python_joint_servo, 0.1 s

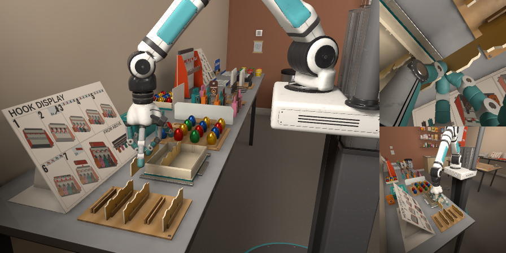R joints -30 35 104 0 41 32, 512 265 111, -2 -1 -100, 100 -2 -2, 1, tips 0 -5 146, 112 -36 129, 6 8 144, -6 8 144, -112 -36 129. Torso joints 694. Base. Camera 170 1031 467, 25 -91 -32, -96 -27 1
arm.servo_j([-0.530, 0.616, 1.821, -0.002, 0.723, 0.555])
arm.gripper.move(0.001)
arm.move_thumb(0.000, -0.005, 0.146)
arm.move_index(0.112, -0.036, 0.129)
arm.move_middle(0.006, 0.008, 0.144)
arm.move_ring(-0.006, 0.008, 0.144)
arm.move_little(-0.112, -0.036, 0.129)
torso.move(0.694)
base.move(0.000, 0.000, 0.000)

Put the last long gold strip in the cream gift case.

arm.servo_j([-0.467, 0.528, 1.982, -0.014, 0.671, 0.501])
arm.gripper.move(0.000)
arm.move_thumb(0.000, 0.013, 0.134)
arm.move_index(0.111, -0.036, 0.129)
arm.move_middle(-0.003, -0.003, 0.135)
arm.move_ring(0.003, -0.003, 0.136)
arm.move_little(-0.111, -0.036, 0.129)
